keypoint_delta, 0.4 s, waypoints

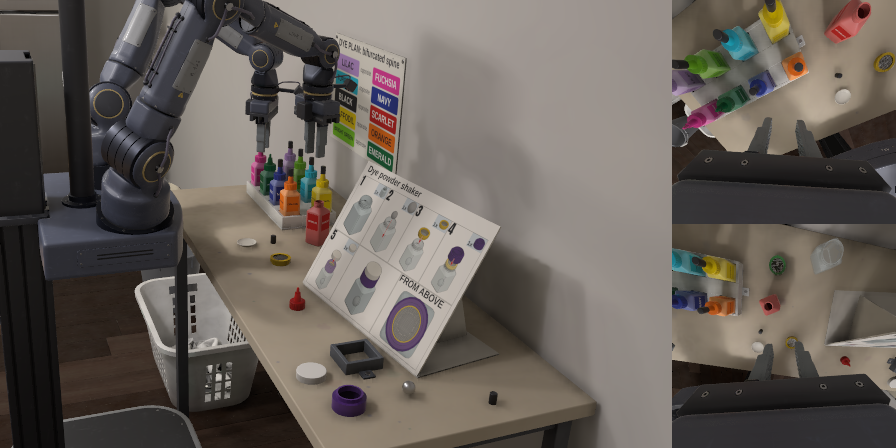R -20 490 1751, 0 100 0, 62 0 -79, 30. L -154 539 1944, -1 100 1, -16 0 -99, 34. Base. Camera 1582, 2 36 93, 100 -6 0

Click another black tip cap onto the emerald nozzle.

R551470364501499500501499500 L537563368503499500500500500 B500500500
